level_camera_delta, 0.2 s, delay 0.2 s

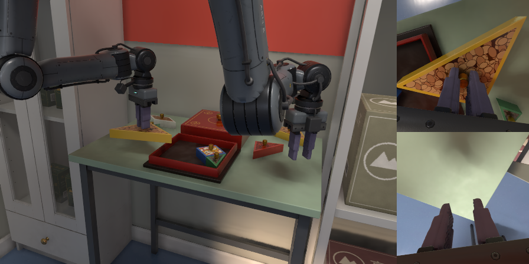R 285 335 768, 0 100 0, 97 0 23, 32. L -168 336 970, 0 100 1, -68 -1 73, 15. Base. Camera 1269, 1 35 94, 100 -4 0

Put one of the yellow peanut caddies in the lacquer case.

R500500500 L602502443500519500485 B500500500
